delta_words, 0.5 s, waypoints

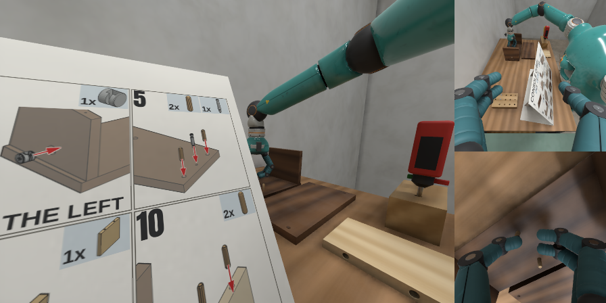R 102 170 534, 0 100 0, 100 0 4, 20, tips 0 -20 134, 12 17 130, -12 17 131. L -408 -215 -31, 74 46 48, 55 0 -84, 88, tips 0 53 146, 12 -52 147, -12 -52 148. Base. Camera 208, 0 14 99, 100 0 0

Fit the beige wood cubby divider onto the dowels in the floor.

R left 2 up 103 away 1 tipright 1 close 2t500502496i500500500m500500500 L up 1 tipnear 1 ccw 1 open 38t500522499i500478500m500478499 B500500500
